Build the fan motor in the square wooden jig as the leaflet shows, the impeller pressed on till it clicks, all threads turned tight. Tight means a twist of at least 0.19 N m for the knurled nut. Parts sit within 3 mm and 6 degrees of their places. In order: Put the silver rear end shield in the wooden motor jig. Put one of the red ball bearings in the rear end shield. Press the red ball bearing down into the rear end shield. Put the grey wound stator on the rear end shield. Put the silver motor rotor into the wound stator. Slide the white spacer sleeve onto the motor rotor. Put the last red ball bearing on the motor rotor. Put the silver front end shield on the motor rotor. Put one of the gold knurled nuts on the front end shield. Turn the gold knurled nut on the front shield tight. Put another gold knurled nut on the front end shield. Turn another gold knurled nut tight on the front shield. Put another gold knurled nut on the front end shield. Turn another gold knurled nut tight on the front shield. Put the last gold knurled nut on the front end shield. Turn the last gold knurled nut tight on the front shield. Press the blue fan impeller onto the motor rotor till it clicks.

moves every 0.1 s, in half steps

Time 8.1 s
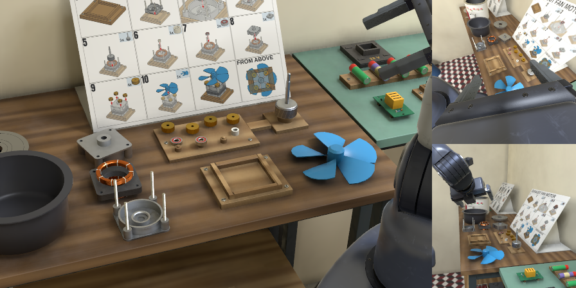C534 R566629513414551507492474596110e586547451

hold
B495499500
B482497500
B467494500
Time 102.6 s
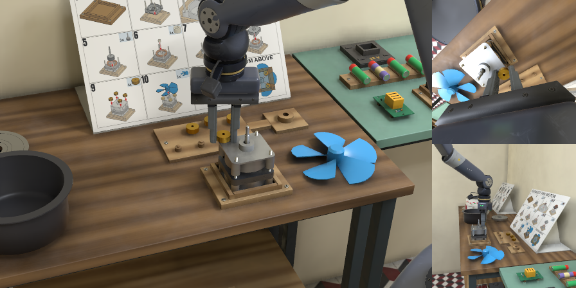C534 R507671508501600499400501508024e558563463

R502498501501618498500
R502500501501618498500
R502498501501618498500
R502498501501616498500
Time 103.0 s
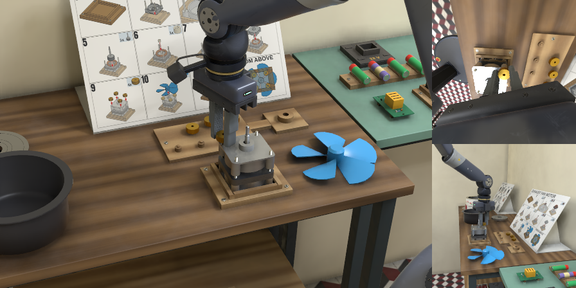C534 R507671508501600499444501583024e558563463

R502498501501616498500
R502498501501618498500
R502498501501616498500
R502498501500600500510
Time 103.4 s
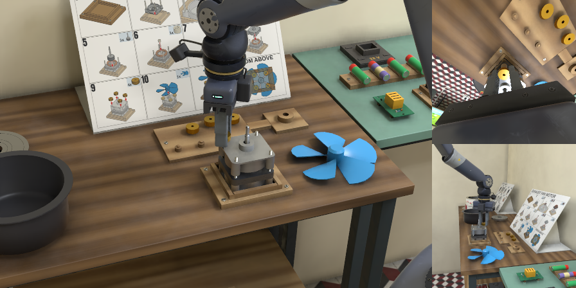C534 R507671508501600499528501596024e558563463

R502498501500518500506
R503500499500432500500
R501500498500390500500
R501498498499382502500
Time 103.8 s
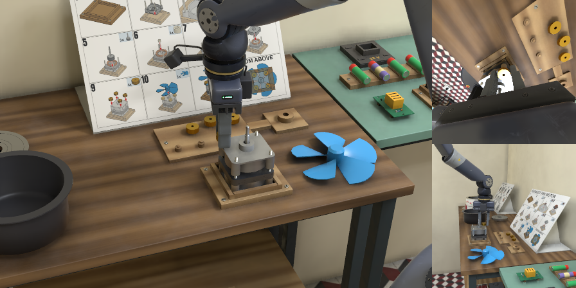C534 R507671508501600499479501598030e558563463

R503498499499382502500
R503500499500382500500
R502500501500382500500
R500498500499382502500
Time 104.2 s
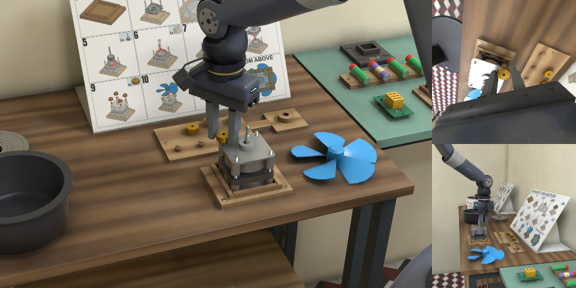C534 R507671508501600499411502545030e558563463

R503498499499382502500
R503498499500384500500
R502500501500384500500
R500500500499382502500
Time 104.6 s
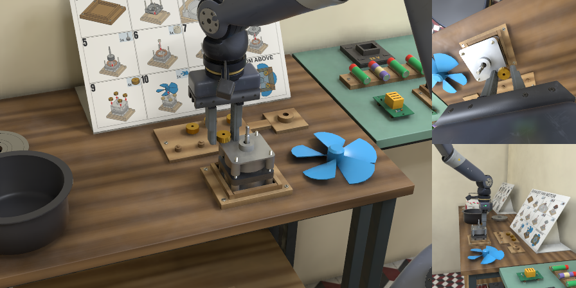C534 R507671508501600499409500459030e558563463

R503498499499382502500
R503498499500382500500
R503498499500382500500
R500500500500380500500
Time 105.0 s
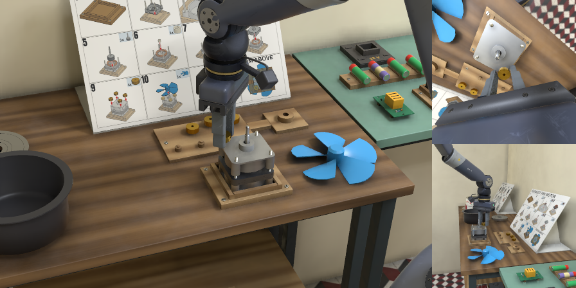C534 R507671508501600499475499403030e558563463

R500498500500382500500
R501498498500384500500
R503498499499382502500
R503500499499384502500
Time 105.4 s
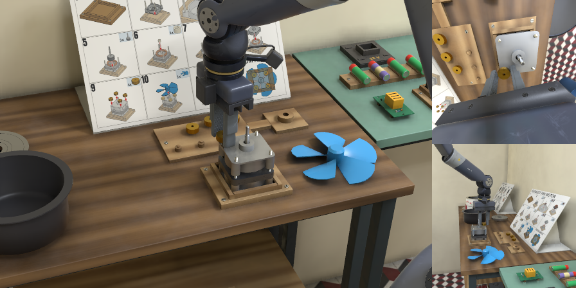C534 R507671508501600499559498419030e558563463

R502500501500382500500
R502498501500382500500
R502498501499384502500
R503498499499384502500
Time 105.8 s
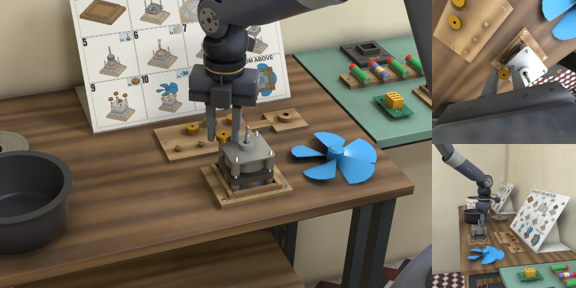C534 R507671508501600499600499495030e558563463

R501500498500382500500
R501500498500390500500
R502498501499434502500
R502498501499476502500
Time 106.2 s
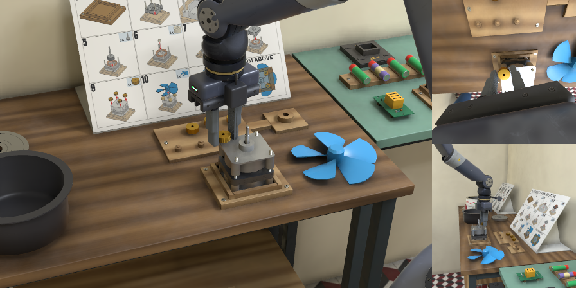C534 R507671508501600499583500556030e558563463

hold
hold
R503498499500552500470
R503498499501600498500
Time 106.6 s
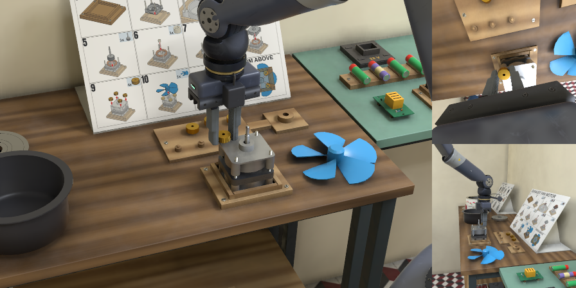C534 R507671508501600498595500533024e558563463

R503500499501618498500
R500500500501616498500
R500500500501616498500
R500500500503618499500
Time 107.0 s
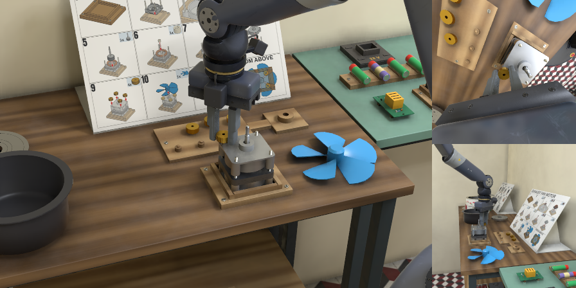C534 R507671508501600499585498447023e558563463

R500500500502618501500
R500500500500616500500
R500500500500620500500
R500500500500620500500
